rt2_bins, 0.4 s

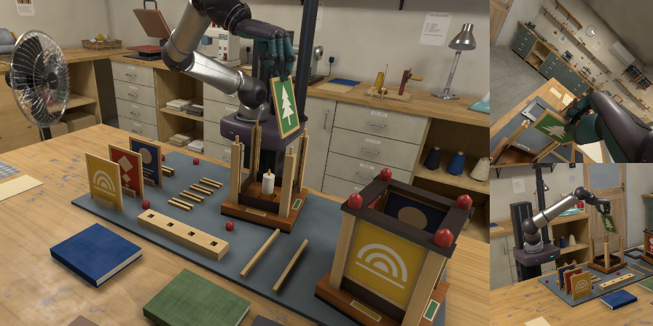R 506 309 353, 1 36 -93, -7 93 36, 0, tips 15 40 124, 24 53 125, 6 53 125, -10 43 56, -22 42 51. Base. Camera 1188 608 493, -79 -44 -44, -50 86 5

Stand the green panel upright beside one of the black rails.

0 127 133 127 130 128 135 255 128 128 128 128 128 128 128 128 128 128 128 128 128 128 128 128 128 128
